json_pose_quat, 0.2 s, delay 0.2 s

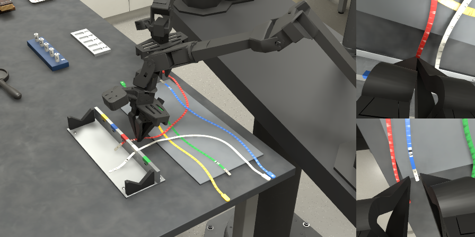R 345 -119 34, 0 -1 -100, 98 20 -1, 16. L 506 125 26, 24 4 -97, -20 98 0, 0. Camera 842 1137 859, -32 -74 -59, -92 39 1
{"right": {"position": [0.345, -0.119, 0.034], "rotation": [0.000, 0.633, 0.774, -0.004], "gripper": 0.016}, "left": {"position": [0.506, 0.125, 0.026], "rotation": [0.122, -0.101, 0.987, 0.010], "gripper": 0.000}}

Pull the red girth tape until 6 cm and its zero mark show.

{"right": {"rotation": [0.000, 0.633, 0.774, -0.003]}, "left": {"position": [0.503, 0.124, 0.026], "rotation": [0.122, -0.099, 0.988, 0.010]}}
